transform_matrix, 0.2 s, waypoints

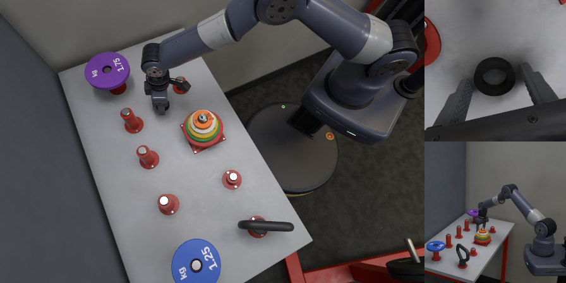R 448 -488 816, 6 -7 -100, 74 68 0, 64. Base. Camera 693 -107 1558, -30 -19 -93, -60 80 3
matrix: -0.674 0.736 0.062 0.448 0.733 0.677 -0.068 -0.488 -0.092 -0.001 -0.996 0.816; gripper: 0.064
base: 0.000 0.000 0.000

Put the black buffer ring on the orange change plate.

matrix: -0.674 0.736 0.062 0.447 0.733 0.677 -0.068 -0.488 -0.092 0.000 -0.996 0.814
